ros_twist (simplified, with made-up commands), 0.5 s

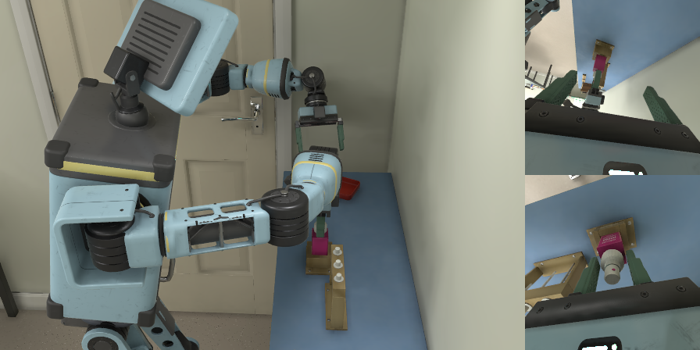R 470 81 973, 0 0 -100, 15 99 0, 45. L 504 324 1072, 3 -71 -71, 100 3 0, 110. Base. Camera 278 -1108 1931, 3 83 -55, 100 -5 -3

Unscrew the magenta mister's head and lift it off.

right_twist: {linear: {x: 0.000, y: -0.002, z: 0.000}, angular: {x: 0.00, y: 0.00, z: -1.99}}
right_gripper: {position: 0.045}
left_twist: {linear: {x: 0.000, y: 0.000, z: 0.000}, angular: {x: 0.00, y: 0.00, z: 0.00}}
left_gripper: {position: 0.110}
cmd_vel: {linear: {x: 0.000, y: 0.000}, angular: {z: 0.000}}
